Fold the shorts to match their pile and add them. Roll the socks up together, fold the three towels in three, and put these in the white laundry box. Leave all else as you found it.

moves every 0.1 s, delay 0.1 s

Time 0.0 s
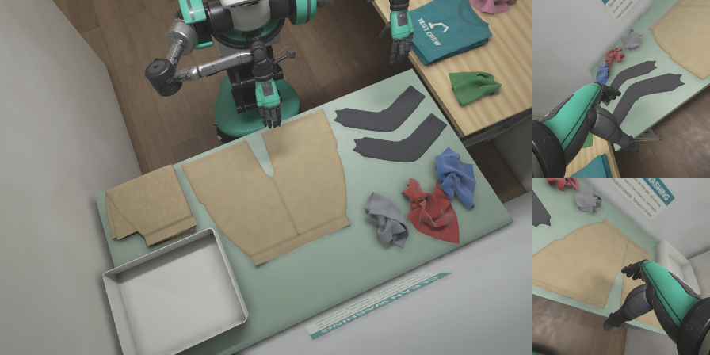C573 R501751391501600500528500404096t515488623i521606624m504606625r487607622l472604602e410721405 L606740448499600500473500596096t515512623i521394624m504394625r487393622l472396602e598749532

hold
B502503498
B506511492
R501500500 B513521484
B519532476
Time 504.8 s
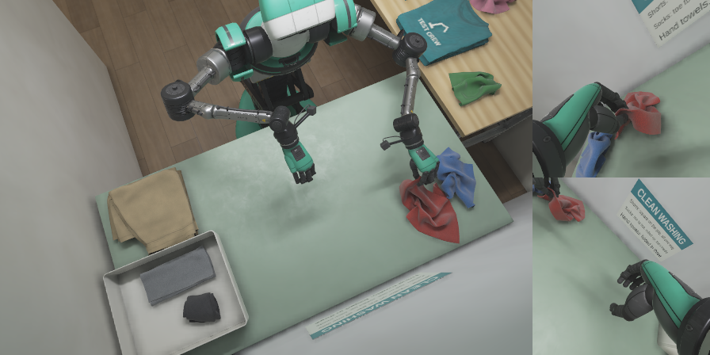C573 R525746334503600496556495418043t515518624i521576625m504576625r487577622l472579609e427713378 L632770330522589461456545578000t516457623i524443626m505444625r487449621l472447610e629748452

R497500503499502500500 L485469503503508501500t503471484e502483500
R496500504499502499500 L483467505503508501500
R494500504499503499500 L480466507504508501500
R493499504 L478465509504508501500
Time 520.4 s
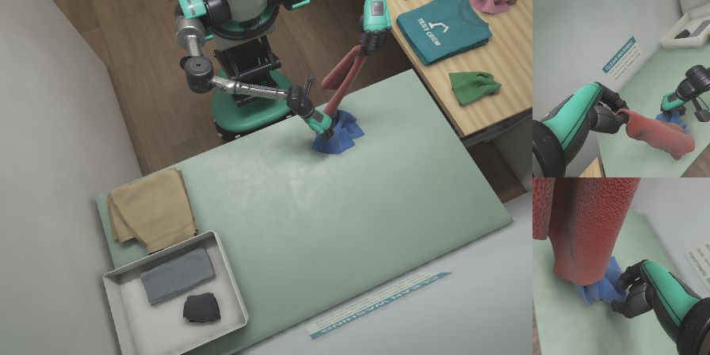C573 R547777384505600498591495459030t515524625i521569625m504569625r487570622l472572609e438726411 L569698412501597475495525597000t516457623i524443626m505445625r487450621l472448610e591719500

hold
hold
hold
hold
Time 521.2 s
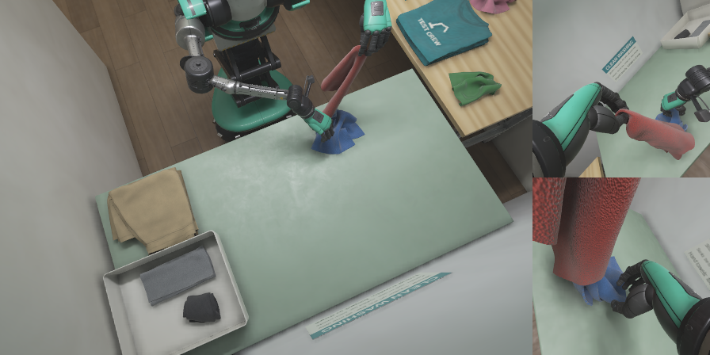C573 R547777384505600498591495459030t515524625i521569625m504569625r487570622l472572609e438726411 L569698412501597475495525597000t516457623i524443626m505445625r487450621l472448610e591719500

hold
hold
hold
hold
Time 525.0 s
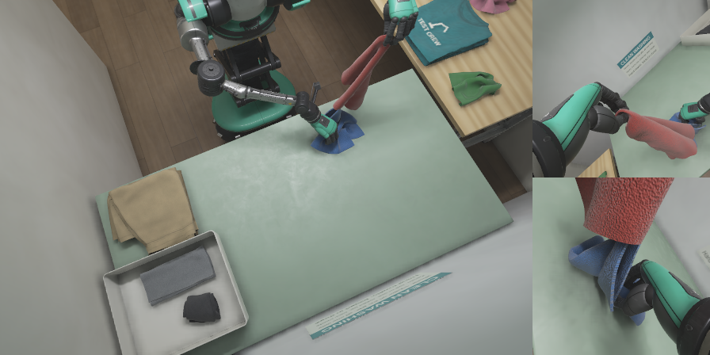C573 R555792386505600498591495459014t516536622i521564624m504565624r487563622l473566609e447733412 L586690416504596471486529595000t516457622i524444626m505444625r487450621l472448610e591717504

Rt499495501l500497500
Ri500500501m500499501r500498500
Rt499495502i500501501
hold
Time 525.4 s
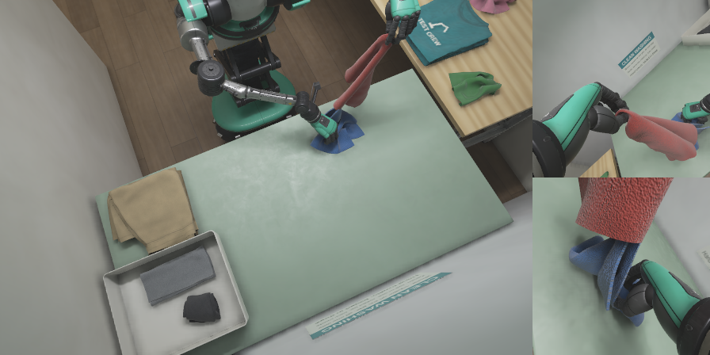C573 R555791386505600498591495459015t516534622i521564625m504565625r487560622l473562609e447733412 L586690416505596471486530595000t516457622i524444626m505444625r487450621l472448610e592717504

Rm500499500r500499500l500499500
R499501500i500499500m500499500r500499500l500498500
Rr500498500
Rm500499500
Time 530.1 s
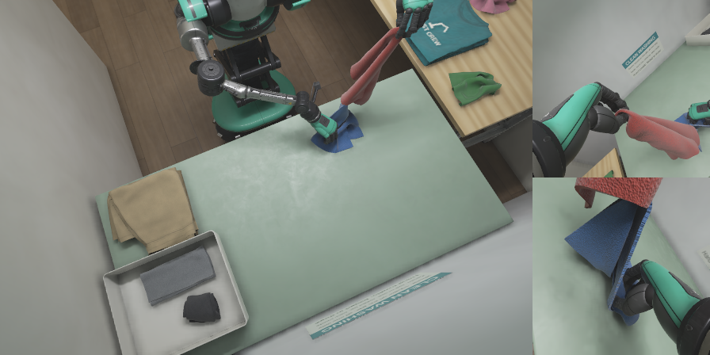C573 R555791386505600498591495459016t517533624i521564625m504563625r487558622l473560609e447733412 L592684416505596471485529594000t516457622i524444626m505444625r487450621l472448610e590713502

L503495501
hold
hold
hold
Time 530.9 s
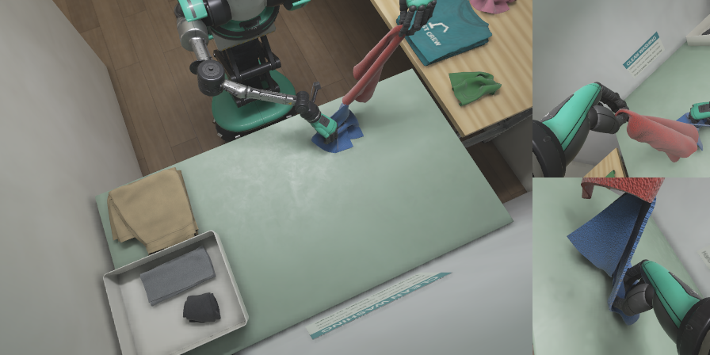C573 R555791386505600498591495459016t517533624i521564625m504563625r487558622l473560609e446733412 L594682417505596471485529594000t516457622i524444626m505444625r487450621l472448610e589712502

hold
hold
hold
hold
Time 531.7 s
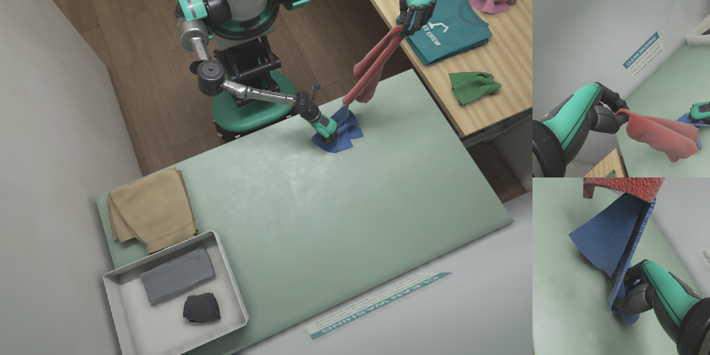C573 R555791386505600498591495459016t517533624i521564625m504563625r487558622l473560609e446733412 L594682417505596471485529594000t516457622i524444626m505444625r487450621l472448610e589712502

hold
hold
hold
hold
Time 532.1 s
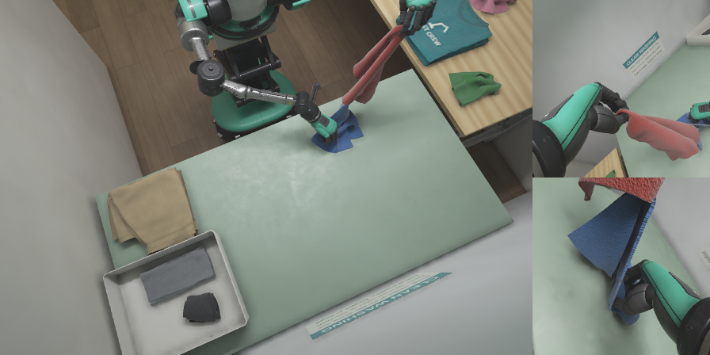C573 R555791386505600498591495459016t517533624i521564625m504563625r487558622l473560609e446733412 L594682417505596471485529594000t516457622i524444626m505444625r487450621l472448610e589712502

hold
hold
hold
hold
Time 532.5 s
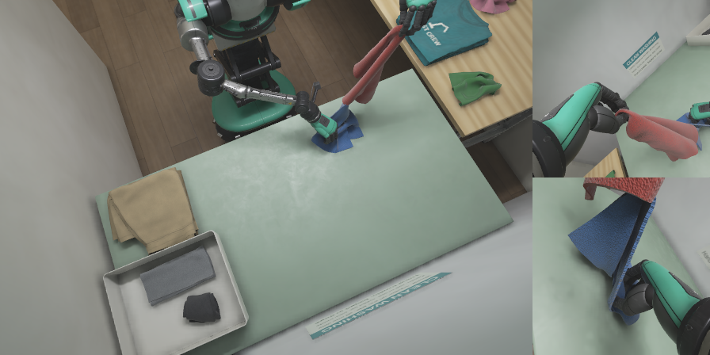C573 R555791386505600498591495459016t517533624i521564625m504563625r487558622l473560609e446733412 L594682417505596471485529594000t516457622i524444626m505444625r487450621l472448610e589712502

hold
hold
hold
hold
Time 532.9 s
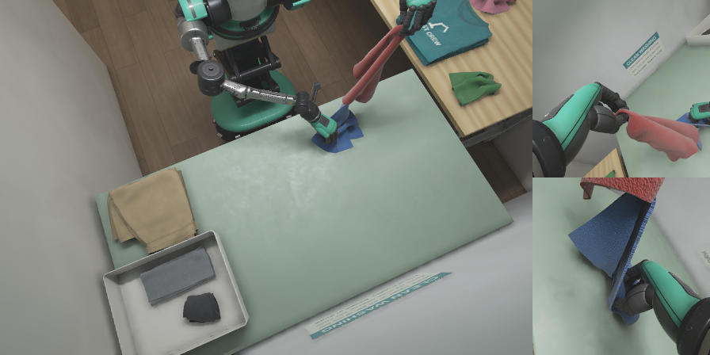C573 R555791386505600498591495459016t517533624i521564625m504563625r487558622l473560609e446733412 L594682417505596471485529594000t516457622i524444626m505444625r487450621l472448610e589712502

hold
hold
hold
hold
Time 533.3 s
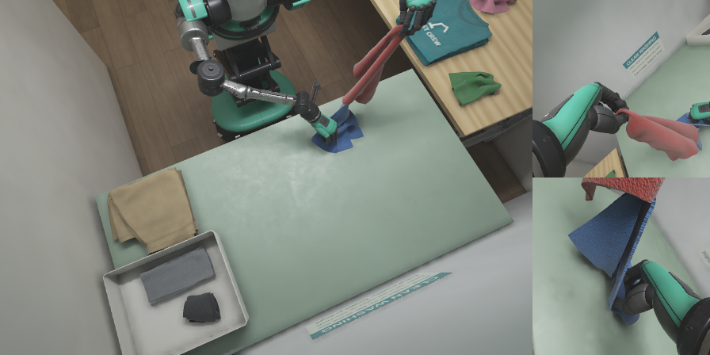C573 R555791386505600498591495459015t517533624i521564625m504563625r487558622l473560609e446733412 L594682417505596471485529594000t516457622i524444626m505444625r487450621l472448610e589712502

hold
hold
hold
hold
L503497501
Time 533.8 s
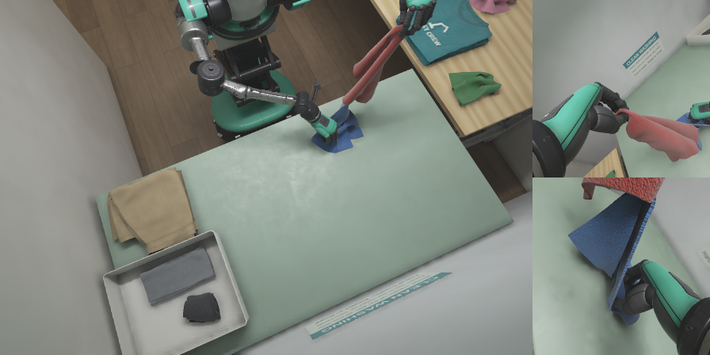C573 R555791386505600498591495459015t517533624i521564625m504563625r487558622l473560609e446733412 L594682417505596471485529594000t516457622i524444626m505444625r487450621l472448610e589712502

L506496502
L508495502
L508494502
L507494502
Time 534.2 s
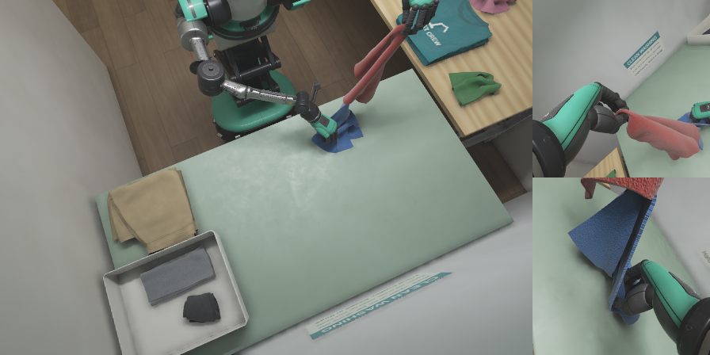C573 R555791386505600498591495459015t517533623i521564625m504563625r487558622l473560609e446733412 L596681417505596471485529594000t516457622i524444626m505444625r487450621l472448610e589712501

L507494503
L507494503
L508493503
L508494502
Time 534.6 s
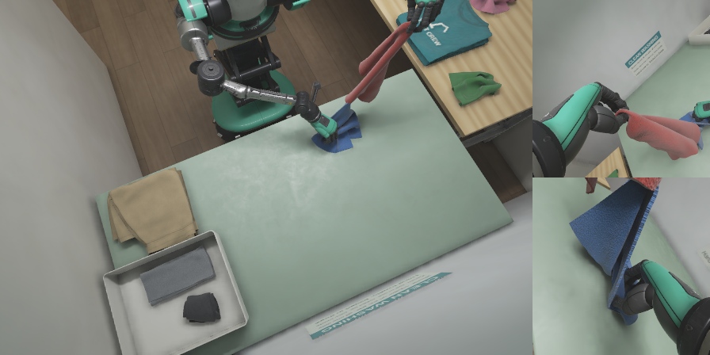C573 R555791387505600498591495459014t518534623i521564625m504563625r487558622l473560609e447733412 L599680418505596471486529594000t516457622i524444626m505444625r487450621l472448610e588710501

L508494502
L508494503
L508493503
L507494502
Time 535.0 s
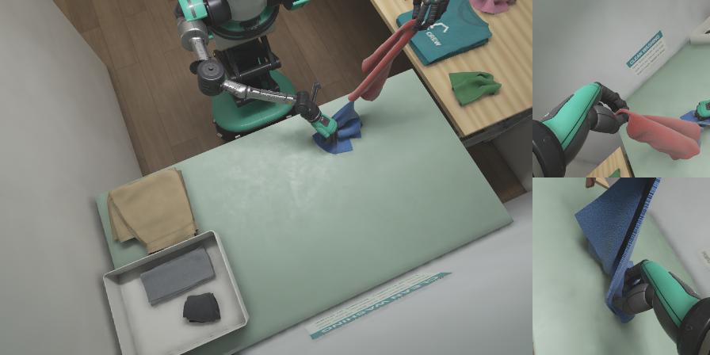C573 R555791386505600498591495459014t518534623i521564625m504563625r487558622l473560609e447733412 L602678418505596471485529594000t516457622i524443626m505444625r487450621l472448610e587709501

L507495502
L507495502
L507495502i495519491
L505496501
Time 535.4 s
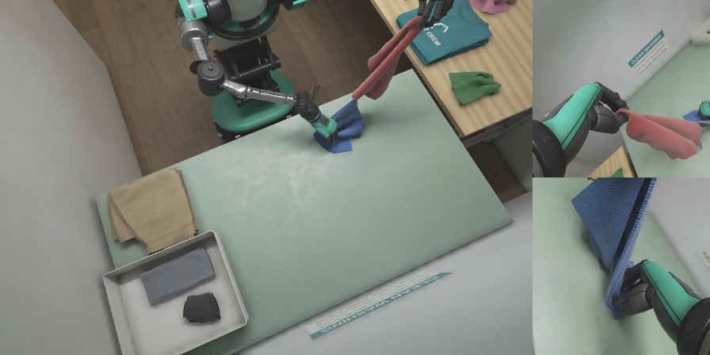C573 R555791387505600498591495459014t518534623i521563625m504563625r487558622l473560609e447733412 L605677419505596471485529594000t516457622i524443626m505444625r487450621l472448610e586707500

L502497501i498520491
Rt498492501i500505500m500506500r500512500l500508500 Li501521491
Rt498490501i500506500m500507500
Rt498489501l500509500 Lt504471485
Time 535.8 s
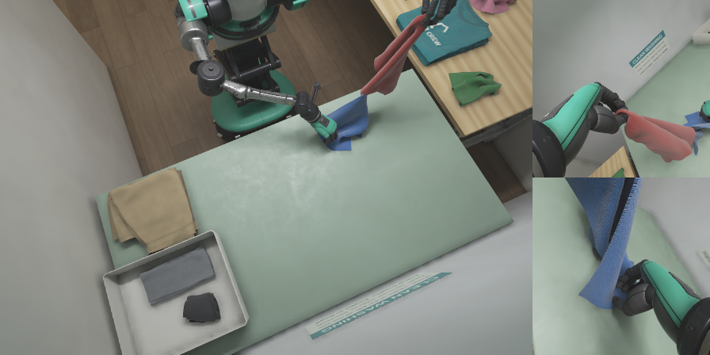C573 R555792386505600498591495459018t516531624i521564625m504564625r487560622l473562609e446733412 L606676419505596471485530594000t515456622i524443626m505444625r487450621l472448610e586706500

Rt498491500m500502500l500506500
hold
Lm500510495
hold
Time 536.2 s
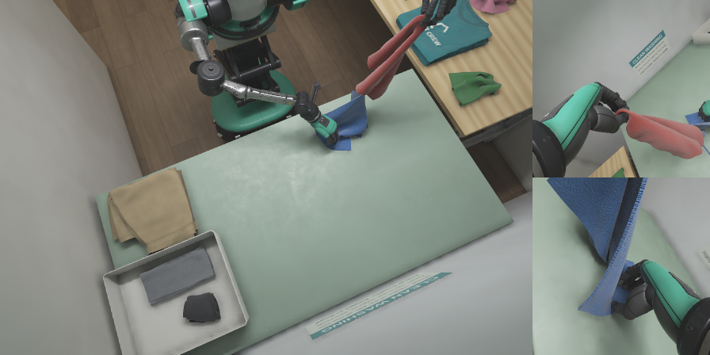C573 R555791386505600498591495459032t515523624i521569625m504569625r487570622l473571609e446733412 L606676419505596471485530594000t516456623i525443626m505443625r487450621l472448610e586706500

Rt500498501
Rt500499501
hold
Rt500500501
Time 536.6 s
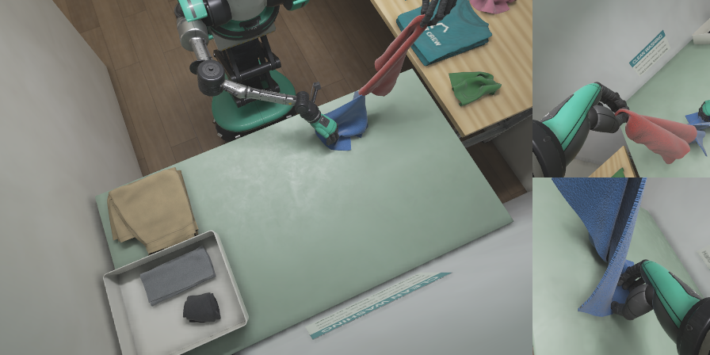C573 R555791386505600498591495459033t514522624i521569625m504569625r487570622l473572609e446733412 L606676419505596471485530594000t516456623i525443626m505443625r487450621l472448610e586706500

hold
Rt500501500
hold
hold
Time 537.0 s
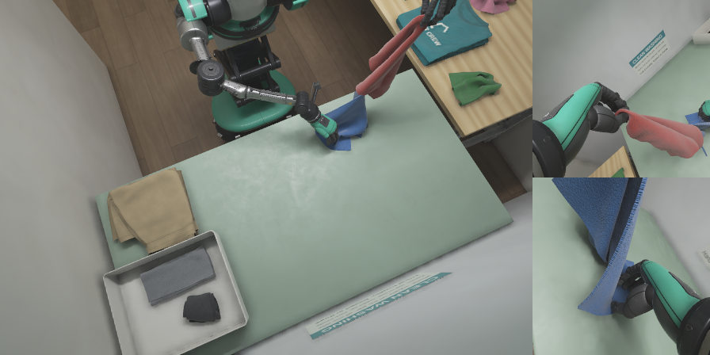C573 R554791386505600498591495459032t515522625i521569625m504569625r487570622l473572609e446733412 L606676419505596471485530594000t516456623i525443626m505443625r487450621l472448610e586706500

Rt500501500
hold
hold
hold
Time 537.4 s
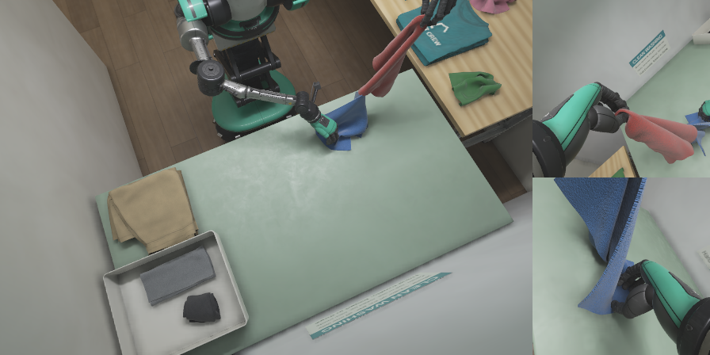C573 R554791386505600498591495459031t515524625i521569625m504569625r487570622l473572609e446733412 L606676419505596471485530594000t516456623i525443626m505443625r487450621l472448610e586706500

hold
hold
hold
hold
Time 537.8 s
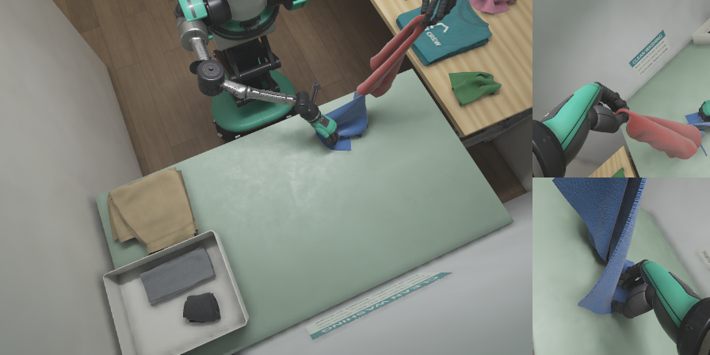C573 R554791386505600498591495459030t515524625i521569625m504569625r487570622l473572609e446733412 L606676419505596471485530594000t516456623i525443626m505443625r487450621l472448610e586706500

Rt500501500
hold
hold
hold
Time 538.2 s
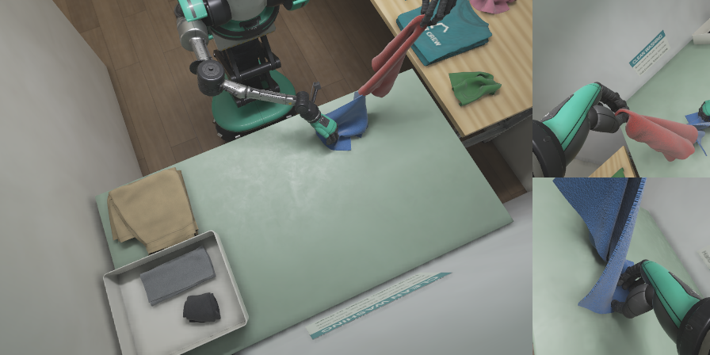C573 R554791386505600498591495459030t515525625i521569625m504569625r487570622l473572609e446733412 L606676419505596471485530594000t516456623i525443626m505443625r487450621l472448610e586706500

hold
hold
hold
Rt500499500
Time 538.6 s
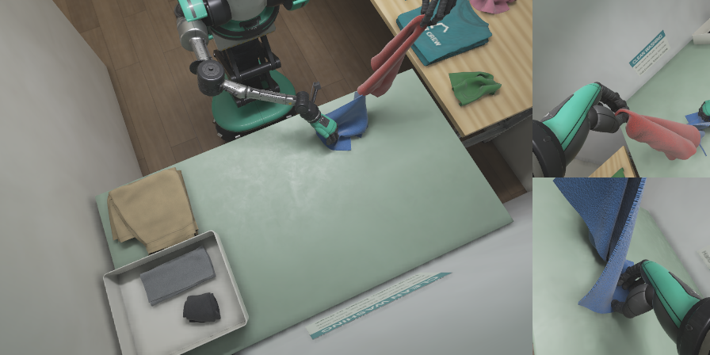C573 R554791386505600498591495459029t515525625i521569625m504569625r487570622l473572609e446733412 L606676419505596471485530594000t516456623i525443626m505443625r487450621l472448610e586706500

hold
hold
hold
hold
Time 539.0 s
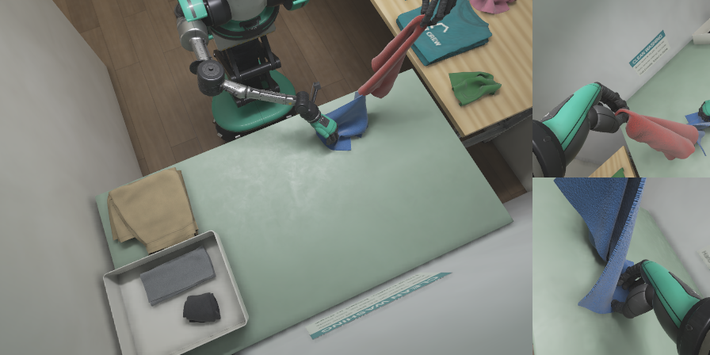C573 R554791386505600498591495459030t515525624i521569625m504569625r487570622l473572609e446733412 L606676419505596471485530594000t516456623i525443626m505443625r487450621l472448610e586706500

hold
hold
hold
hold
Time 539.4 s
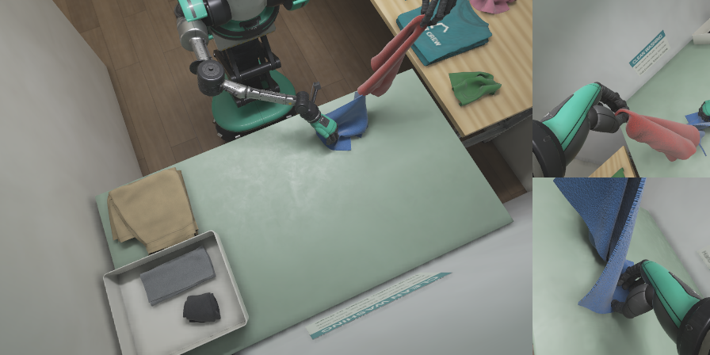C573 R554791386505600498591495459030t515525624i521569625m504569625r487570622l473572609e446733412 L606676419505596471485530594000t516456623i525443626m505443625r487450621l472448610e586706500

hold
hold
hold
hold
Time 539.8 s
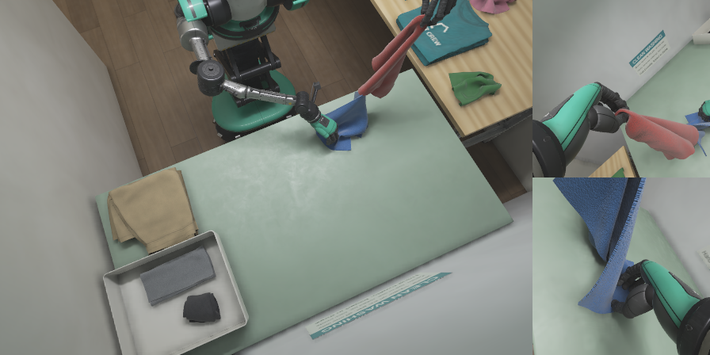C573 R554791386505600498591495459030t515525624i521569625m504569625r487570622l473572609e446733412 L606676419505596471485530594000t516456623i525443626m505443625r487450621l472448610e586706500

hold
L505499501
L511499503
Rt500499500 L514498504
